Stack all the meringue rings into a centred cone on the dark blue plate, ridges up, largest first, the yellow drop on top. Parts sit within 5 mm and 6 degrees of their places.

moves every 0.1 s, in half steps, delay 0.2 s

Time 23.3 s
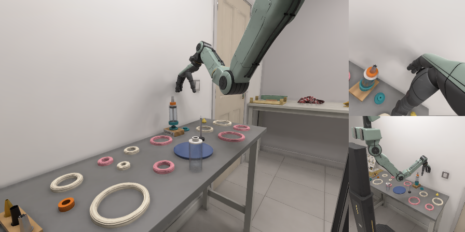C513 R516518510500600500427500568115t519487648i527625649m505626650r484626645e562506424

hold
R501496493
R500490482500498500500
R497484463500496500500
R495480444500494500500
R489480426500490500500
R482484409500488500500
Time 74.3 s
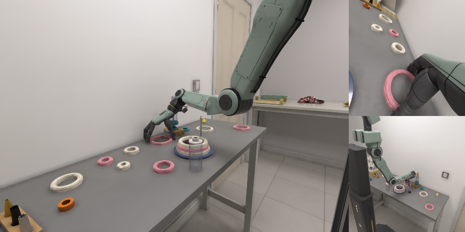C513 R477580459494600498403494476115t519480644i527626649m505628649r484629644e556522400

Ri500497500m500495500r500495500
Rr499495500
Ri501503499m500496500r499495500
Rt500499500i501506498m500496500r500495500
Rm500496500r500495500
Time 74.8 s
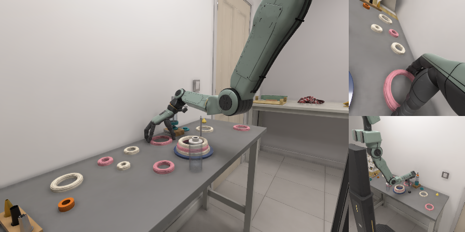C513 R477579459494600498403494476115t519480643i527617651m505621650r484621645e556522400

Rm500496500r500495500
Rm500496500r500495500
Rm500496500r500495500
Rt500504501m500501500r500501500
Rt500508503i500502500m500500499r500503500
Rt500509503i500501500m500499500
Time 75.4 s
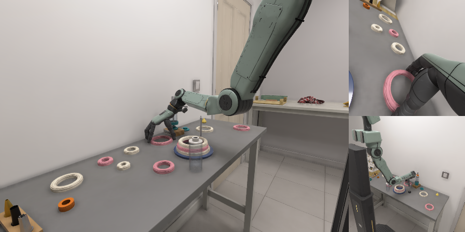C513 R477580459494600498403494476115t519478643i527618651m505615650r484612645e556522400

Rt500505501i500501499m500497500
Rt500504501i500499500m500494500r500499500
R500500500
R500496500t499503501
R500494500
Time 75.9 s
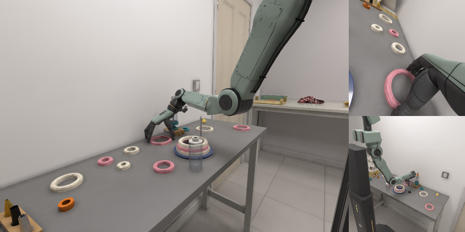C513 R477579459494600498403494476115t520484645i527619651m505617650r484614645e556522400

R500494500
R500494500
R500492500
R500488500
R501484498
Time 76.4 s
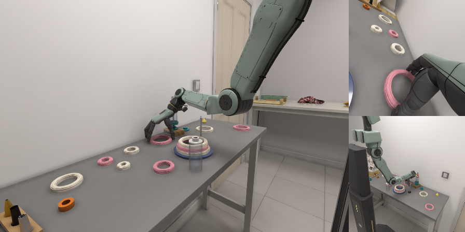C513 R477578459494600498403494476115t520484645i527619651m505616649r484613645e556522400

R501482498
R504478495
R509472492
R517466486
R528464476
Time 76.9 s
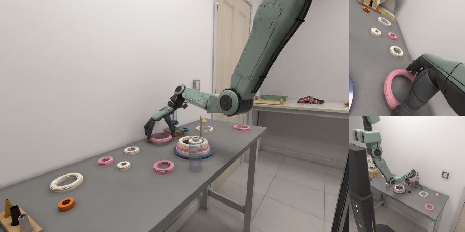C513 R478574459494600498403494476114t520484645i527619651m505616649r484613645e556523400

R541462466
R553458458
R565458450498502499500
R573466444
R577478442
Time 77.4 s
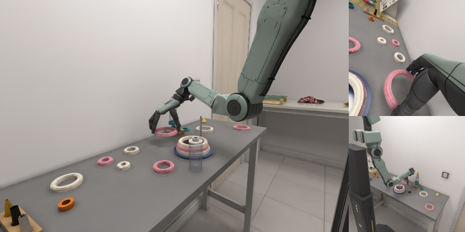C513 R487563451493600499403493477114t520484645i527619651m505616649r484613645e562527392

R578488440498502499500
R576496441
R571500442
R558504452
R544510463498502499500
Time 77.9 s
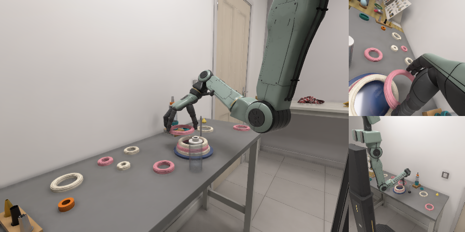C513 R508557435493600499403493479114t520484645i527619651m505616649r484613645e575531374

R529518477
R515524489
R507520495
hold
R500502500
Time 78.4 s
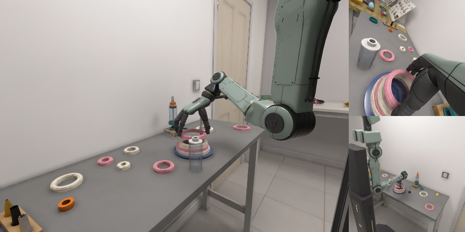C513 R519560426493600499402493480114t520484645i527619651m505616649r484613645e580532362

hold
hold
R497506500
R496514502
R497516500
R500514500
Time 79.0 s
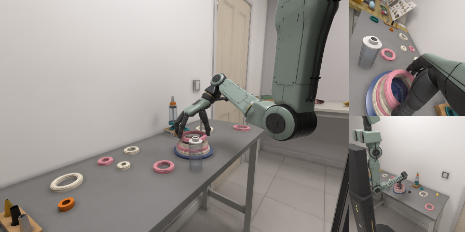C513 R519562426494600498402494480114t520484645i527619651m505616649r484613645e580532361

R500510500
R500506500
hold
hold
Rt499502500m500496500
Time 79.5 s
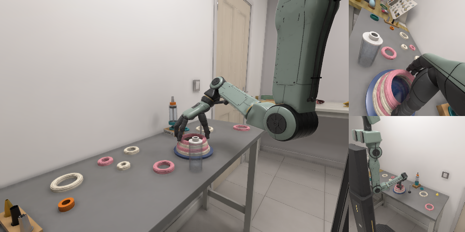C513 R519565426494600498402493479114t520484645i527619651m505616649r484613645e581532360

Rt500501500m500499500
Rt500499500m500501500
Rt500499500i500501500r500501500
Rt500499499i500502500m500501500r500502500
Rt500499499m500501500
Rt500497498i500503499m500503500r500504500
Rt500493496i500512495m500508500r500508500
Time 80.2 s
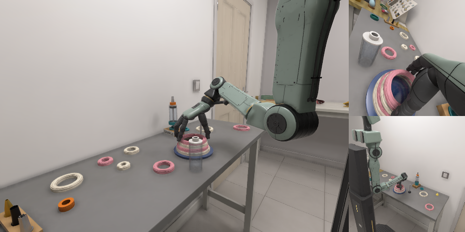C513 R519566426494600498402493480115t520482644i527620651m505617649r484615645e581532360

Rt498493496i500516493m500512498r500511499
Rt500496498i500515493m500513496r500513497
Rt500499500r500512495
Rt501501501
R500498500t501502501
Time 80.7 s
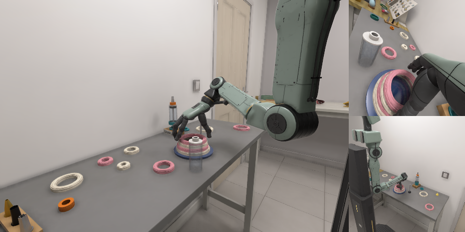C513 R519566426494600498402494480115t519475640i527631647m505632647r484629643e581532360

R500486500t500503502r500501500
R500474500
R500464503t500502501
R504462508500502500500
R507470526500508500500
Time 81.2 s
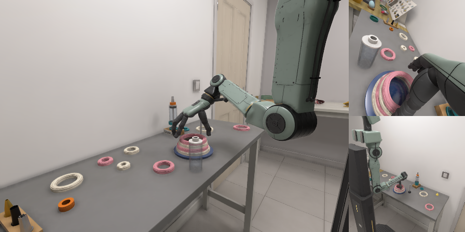C513 R519562426494600499402494480115t519478643i527632646m505634645r484635641e580532361

R513484544500512500500
R519498568500520500500
R525508586501526498500
R529512597501528498500
R530514601500530500500
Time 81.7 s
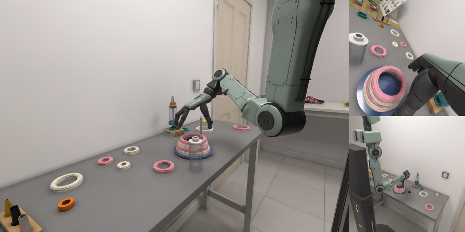C513 R522557438493600499401493492115t520479643i527632646m505634645r484635641e578532368

R532516602501530498500
R532516605501532498500
R531514604501532498500
R532516602501530498500
R532518602503530500500
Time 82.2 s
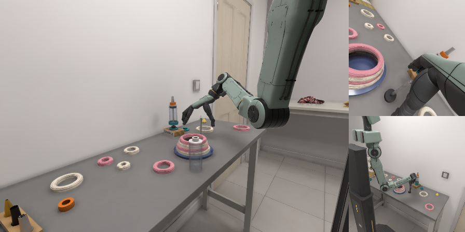C513 R530560464494600500402494518115t520479643i527632646m505634645r484635641e577530382

R532520602503532500500
R530520601503532500500
R530518598504530498500
R525522583503524497500
R519526565501520498500
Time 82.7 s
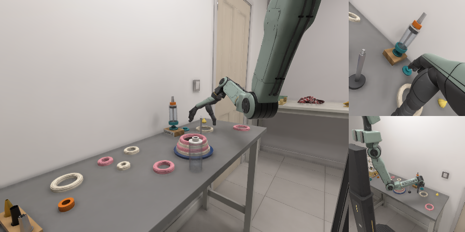C513 R539566492494600501411494546115t520479643i527632646m505634645r484635641e577526398

R512526539503514500500
R504526517
R502516504
R500504500
hold
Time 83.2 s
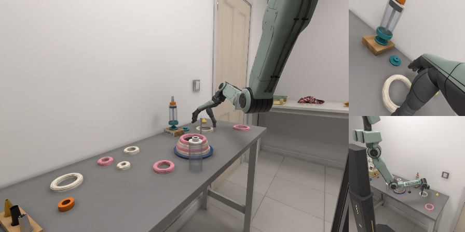C513 R544573507495600503420495559115t520479643i527632646m505634645r484635641e578523406

hold
R500512500
R500524500
R498526499
R498522499
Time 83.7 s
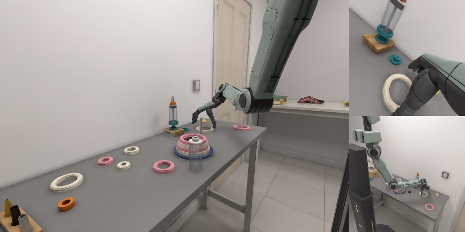C513 R544575507496600503420494559115t520479643i527632646m505634645r484635641e578523406

R500516500
R500510500
hold
hold
hold
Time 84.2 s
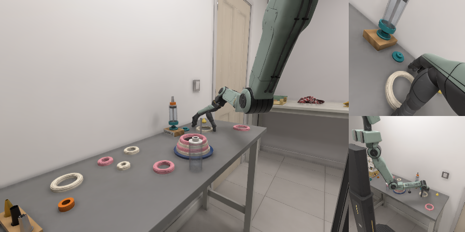C513 R544579507496600503420494559115t520479643i527632646m505634645r484635641e578523406

Rt500503502i500490504m500496502r500496502
Rt500505503i500488504m500495503r500494503
Rm500495503
Rt500504502i500496500m500495502r500495503
Rt500504502m500495501r500496502
Rt500504502i500503498m500495501r500495501
Rt500505502i501504498r500495500
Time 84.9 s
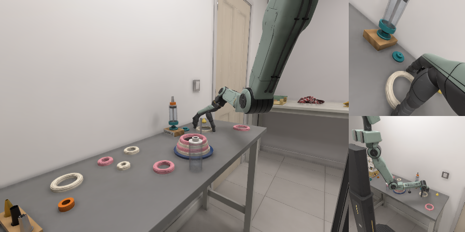C513 R544579507496600503420494559115t519483645i527616652m505629648r484629644e578523406

Rt500506502i501505498m500496501r500495500
Rt500501500m500494500r500494500
Ri500510497r500494500
Rm500495500r500494500
Ri500508498m500495500r500494500
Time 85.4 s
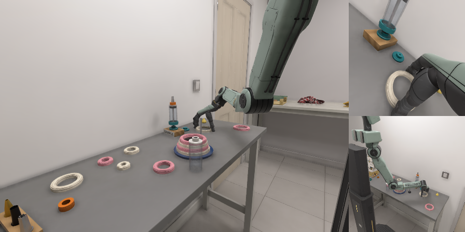C513 R544579507496600503420495559112t519486647i527614652m505620650r484620645e578523406

Rm500495500r500494500
Rm500495500r500494500
Rm500495500r500494500
Rm500495500r500494500
Rt500510503i500499500m500499500r500504500
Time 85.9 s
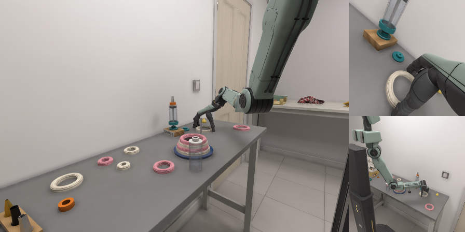C513 R544579507496600503420495559113t519485647i527622650m505613650r484611645e578523406

Rt500515504i500497501
Rt500516504i500497501m500499500
Rt500511502m500496500
R499502502m500494500
R499500502i500499500
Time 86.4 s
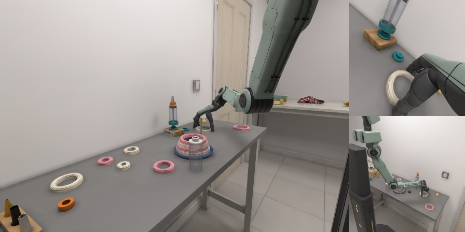C513 R544579507496600503420495559108t519491648i527621651m505614650r484612645e578523406

R499498502
R500496500
R500494500
R500492500
R500488500
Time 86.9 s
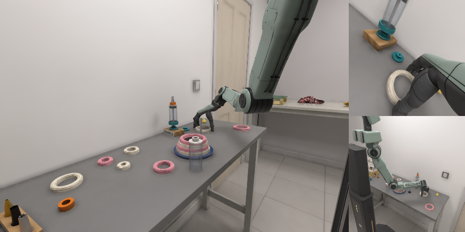C513 R544579507496600503420495559105t520492648i527618651m505614650r484612645e578523406

R500486500
R500482497
R498476496
R496470492500498500500t498506501
R494464485500496500500
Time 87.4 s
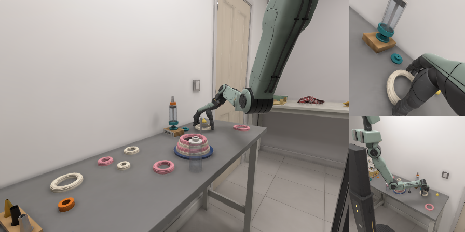C513 R544575507495600503420494559105t520492648i527619651m505614650r484612645e578523405

R491454477500492500500
R487444466500488500500
R483434452497484500500
R478426442497480500500
R474420434500476500500
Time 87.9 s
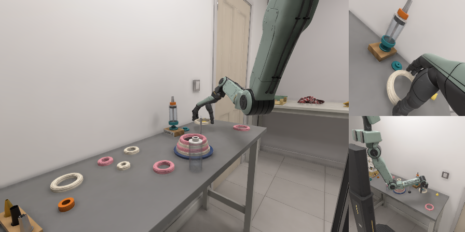C513 R542563502495600504416494554105t519492648i527619651m505614650r484612645e577524403

R472422430498476499500
R472430424497476500500
R470440418497476500500
R466456409497476500500
R464472402497476500500
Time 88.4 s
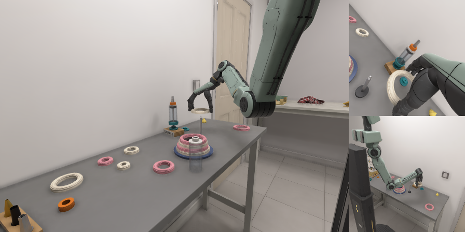C513 R535543483495600503407494536105t519492648i527619651m505614650r484612645e576526399

R465486398497476500500
R466502397497476500500
R470518399497476500500
R474530400496478502500
R476544404497478503500
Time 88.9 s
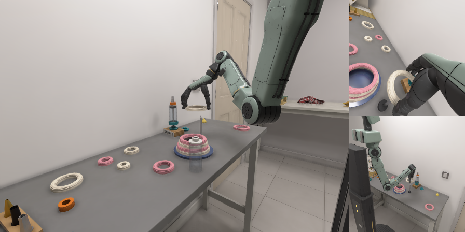C513 R526536456495600502401495514105t519492648i527619651m505614650r484612645e574529387

R481556411499478502500
R486562423498482499500
R491562443498486499500
R495552462499490502500
R498540480
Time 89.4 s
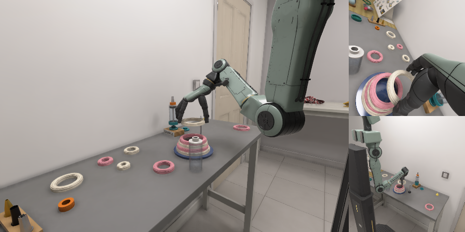C513 R520549431495600500400495494105t519492648i527619651m505614650r484612645e578532366

R499524494
hold
R500500500
hold
hold
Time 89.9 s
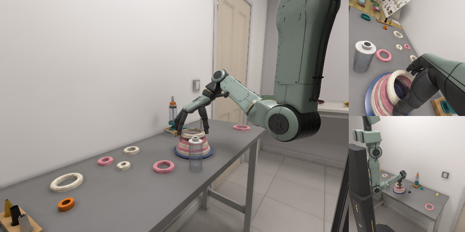C513 R519558426495600499401495490105t519492648i527619651m505614650r484612645e581532359

R502508501
R503514500
R501516498
R500514500
R500510500
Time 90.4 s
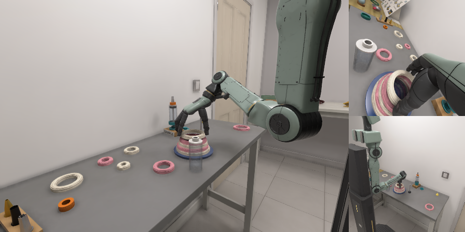C513 R519560426494600499401494490105t519492648i527619651m505614650r484612645e581532358

R500506500
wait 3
Rt500503501m500497500
Rt500499500m500499500
Ri500501500m500501500r500501500
hold
Rt500499500i500501500m500501500r500502500
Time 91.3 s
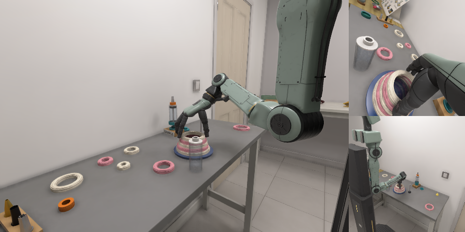C513 R519562426494600500401494490106t519491648i527619651m505614650r484612645e582532358

Ri500501500m500501500r500502500
Rt500496499i500505498m500506500r500506500
Rt500494498i500509496m500512499r500511500
Ri500510496m501511499r500514499
hold
Rt501499499i500506497
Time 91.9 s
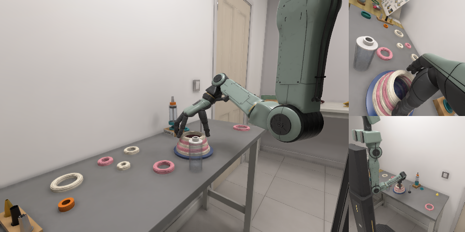C513 R519562426494600499401494490115t519485647i527622650m505625649r484622645e582532358

Ri500504498r500501499
hold
hold
R500494500
R500482500
R502470501
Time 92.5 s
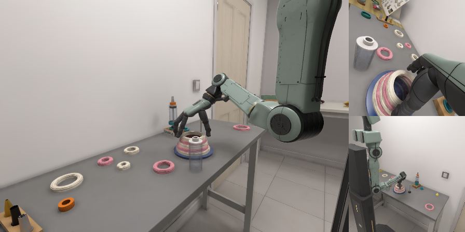C513 R519562426494600499401494490115t520484646i527624649m505628649r484629644e582532358

R502466501
R503468513500502500500
R505478528500506500500
R512492549500512500500
R519504568498518499500
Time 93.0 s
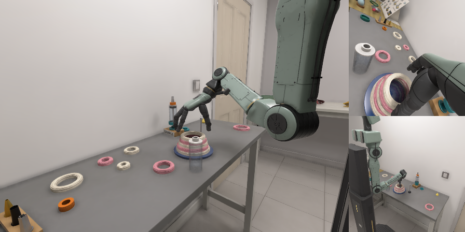C513 R520555427494600500401494490115t520484646i527624650m505628649r484629644e580532361

R528512578498522499500
R538516586500524500500
R548516587503526500500
R557516581503528500500
R564514577501530498500
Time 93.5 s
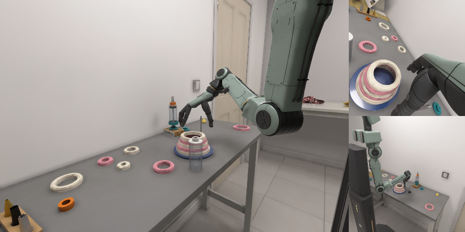C513 R526556446494600499400494508115t520484646i527624650m505628649r484629644e578532371

R569512573501530498500
R574512570501528498500
R577512567501530498500
R577512564501530498500
R578512563501530498500
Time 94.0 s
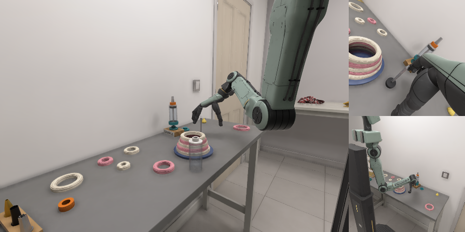C513 R544560467494600501406494535115t520484646i527624650m505628649r484629644e579531379

R579512561503528497500
R582512561503528497500
R583512559501530498500
R582512558500530497500
R583512556500528497500
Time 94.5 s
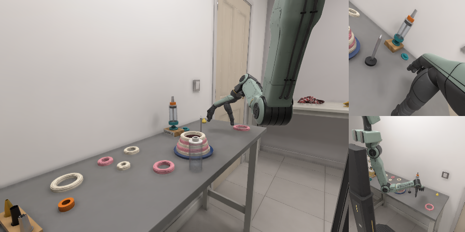C513 R564563483495600503418494557115t520484646i527624650m505628649r484629644e583529387

R583510556501528498500
R584512555501530498500
R583512554501530498500
R574514549501526498500
R560520540503520497500
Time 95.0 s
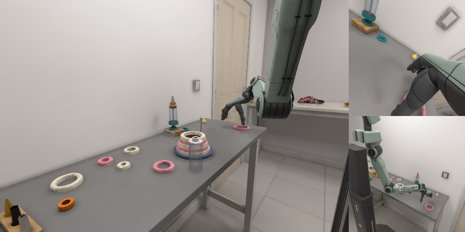C513 R590566501496600503440495580115t520484646i527624650m505628649r484629644e590526397

R542524527503514497500
R523524514501510498500
R509518505
R502508501
hold
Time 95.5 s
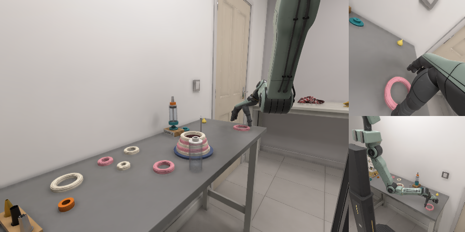C513 R605572510497600504454495589115t520484646i527624650m505628649r484629644e595523403

hold
hold
R500512500
R500524500
R498526499
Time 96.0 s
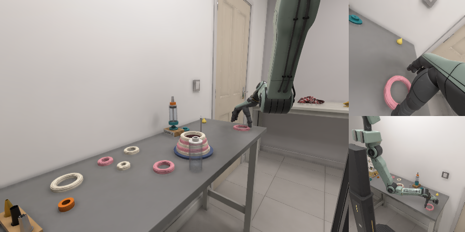C513 R605573510498600504455495589115t520484646i527624650m505628649r484629644e595523403

R500522500
R500516500
R500508500
hold
hold
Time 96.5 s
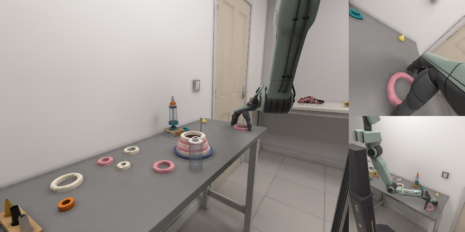C513 R605579510498600504455495589115t520484646i527624650m505628649r484629644e595523403

Rt500501501i500498500m500498501r500499501
Rt500504502i500495500m500494501r500496502
Rt500505502i500497500
Rt500505502i501501499m500495500r500495501
Ri501504498m500495500r500495500
R500502500t500503501i501505498m500495500r500495500
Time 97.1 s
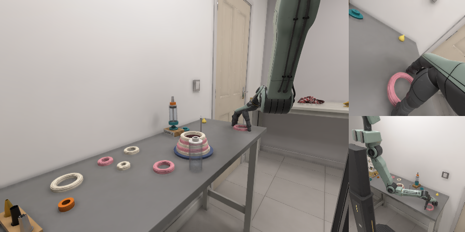C513 R605579510498600504455495589114t519486647i526615652m505623650r484626645e595523403

Rt500503501i500510497m500494500r500495500
Rt500503501m500495500r500495500
Rm500495500r500495500
Rt500505500m500495500r500495500
Rm500495500r500495500
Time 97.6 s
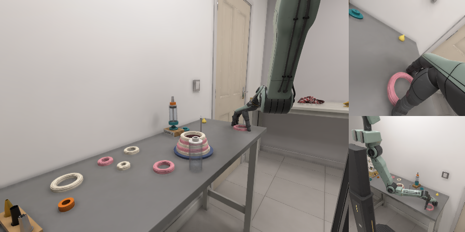C513 R605579510498600504455495589109t520489648i527618651m506615650r484617645e595523403

Rt500505500m500495500r500495500
Rt500507501m500495500r500495500
Rt500509501m500495500r500495500
Rt500505501m499500500r500501500
Rt500508502i500502500m500499500
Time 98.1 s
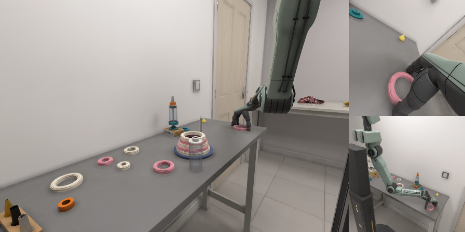C513 R606579510498600504455496589102t519492648i527619651m506608650r484609645e595523403

Rt500511502i500501500m500497500
hold
Ri500499500
R499500502t500507501
R499498502
R500498500r500499500
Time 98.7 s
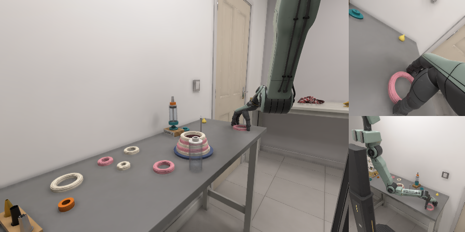C513 R606579510498600504455496589100t519495649i527619651m505609650r484611645e595523403

R500494500m500495500
R500492500
R500490500t499507501
R500488500
R498486499
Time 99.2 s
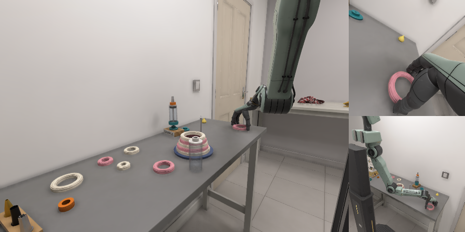C513 R605578510498600504455495589099t520496649i527619651m505609650r484610645e594523403

R497482495500498500500
R495478491
R490476484500496500500
R481474476500492500500
R473472464500486500500
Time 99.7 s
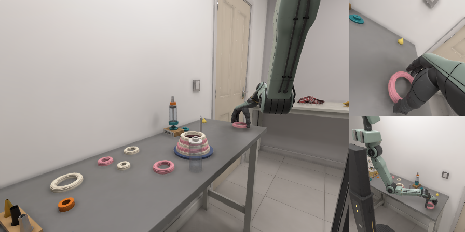C513 R605574510498600505454495589098t519497649i527619651m505609650r484610645e594523402

R464472452500482500500
R454472436499478502500
R446470424497474500500
R440470419497472500500
R437472419499472502500
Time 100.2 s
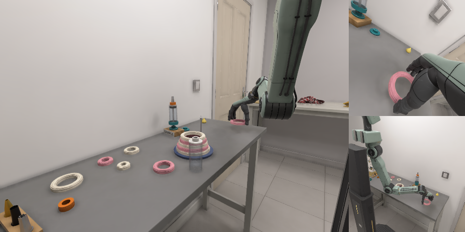C513 R596566498497600505442494581098t519497649i527619651m505609650r484610645e591527394

R437474419499472502500
R440474419497472500500
R441472417497472500500
R441474417499472502500
R440476416497470503500
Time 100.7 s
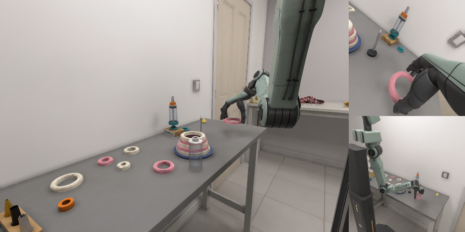C513 R579557475497600504423495563098t519497649i527619651m505609650r484610645e585531380

R437478416496470502500
R434480419497470500500
R431482424499470502500
R425488427499470502500
R419492432499468502500t498506501m501494500
